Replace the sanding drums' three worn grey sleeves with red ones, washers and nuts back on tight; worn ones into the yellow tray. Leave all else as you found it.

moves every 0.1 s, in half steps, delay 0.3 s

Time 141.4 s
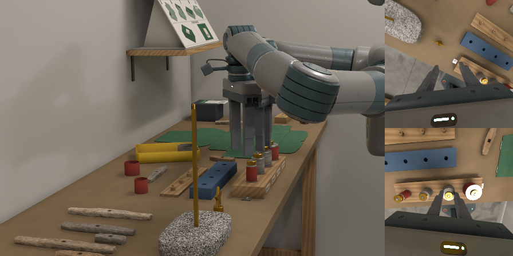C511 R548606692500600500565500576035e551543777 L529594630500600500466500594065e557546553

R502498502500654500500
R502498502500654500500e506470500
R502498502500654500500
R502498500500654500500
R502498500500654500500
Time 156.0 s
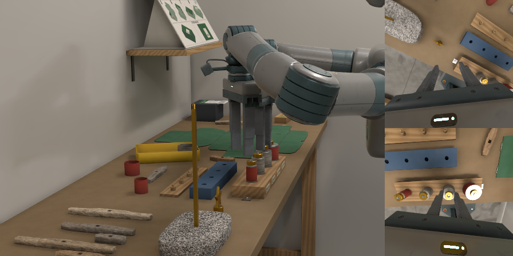C511 R548606692500600500556500583035e551546777 L529594630500600500466500594065e556547553

R502498502500654500500
R502498502500654500500
R502498502500654500500
R502498502500656500500e506466498
R502498500500656500500
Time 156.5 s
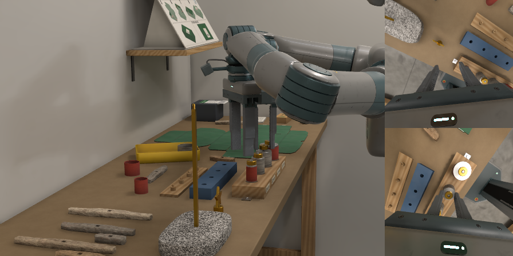C511 R548606692500600500600500497035e552540777 L529594630500600500466500594065e557547553

R502498500500654500500
R504498500500654500500
R504498502500654500500
R502498502498654500500e510462494
R502498502498654500500
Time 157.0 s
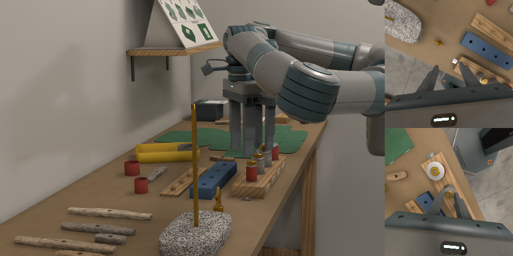C511 R548606692500600500542500409035e553532777 L529594630500600500466500594065e557546553

R502498502498654500500
R502498502500654500500
R502498502500654500500
R502498500500648500500e514454486
R502498500500610500500
